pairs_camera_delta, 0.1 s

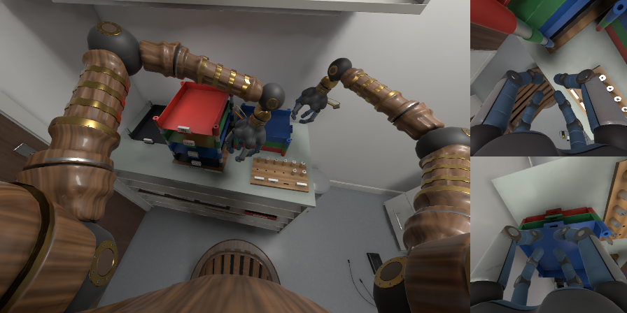R 358 -224 875, -21 44 87, -92 22 -34, 38, tips 0 -29 179, 28 0 179, 0 29 179, -29 0 179. L 15 -18 687, -34 57 75, 8 -77 63, 38, tips 0 28 178, 29 0 179, 0 -29 179, -28 0 179. Base. Head 5 54. Camera 767, 0 -59 -81

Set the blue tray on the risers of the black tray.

R: position x=-16 y=-22 z=+19 rotation rx=+2.9 ry=-2.6 rz=-1.8 grip=+1 index index_x=+0 index_y=+0 index_z=+0 middle middle_x=+0 middle_y=+0 middle_z=+0 ring ring_x=+0 ring_y=+1 ring_z=+0 | L: position x=+20 y=-21 z=+29 rotation rx=+4.9 ry=-5.1 rz=-5.6 grip=-1 thumb thumb_x=+0 thumb_y=+1 thumb_z=+0 index index_x=+1 index_y=+0 index_z=+0 middle middle_x=+0 middle_y=+0 middle_z=+0 ring ring_x=+0 ring_y=+0 ring_z=-1 | base forward=+0 left=+0 turn_left=+0.0
